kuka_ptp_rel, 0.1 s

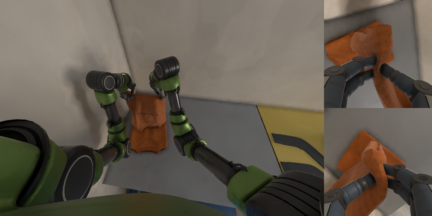R joints -34 35 111 8 -109 165, 523 81 376, 3 -9 -100, -61 -79 5, 3, tips 0 -9 141, 12 12 144, -12 12 145. L joints 10 17 142 23 -108 165, 499 244 385, 23 -2 -97, 91 -36 22, 2, tips 0 10 142, 12 -9 144, -12 -9 144. Torso joints 686. Base. Head 8 56. Camera 105 12 879, 55 8 -83, 14 -99 0

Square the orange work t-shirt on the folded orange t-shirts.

R: PTP_REL {A1 -0.03, A2 0.20, A3 0.02, A4 -0.01, A5 -0.21, A6 0.05}
R: GRIP(0.0)
L: PTP_REL {A1 -0.03, A2 0.27, A3 -0.02, A4 0.00, A5 -0.22, A6 0.11}
L: GRIP(0.0)
